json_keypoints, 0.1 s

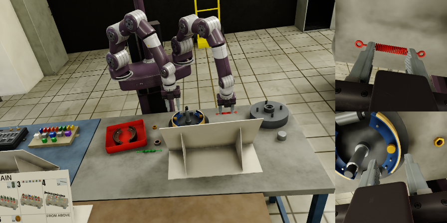R 335 36 1014, 1 0 -100, -30 -95 -1, 44. L 359 324 924, -24 8 -97, -29 -96 0, 53. Base. Camera 1500 -162 1773, -83 12 -55, 23 96 -15
{"right": {"points": [334.6, 35.8, 1134.0, 345.0, 66.6, 1014.3, 325.9, 6.0, 1013.9]}, "left": {"points": [388.0, 315.1, 1040.3, 348.6, 289.4, 924.1, 369.7, 359.0, 924.3]}, "base": [0.0, 0.0, 0.000]}

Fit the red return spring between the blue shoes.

{"right": {"points": [342.0, 14.6, 1155.4, 355.1, 64.3, 1035.4, 324.3, -33.5, 1035.3]}, "left": {"points": [409.9, 281.5, 1072.3, 371.3, 259.8, 956.4, 389.5, 319.9, 956.1]}, "base": [0.0, -0.1, 0.000]}
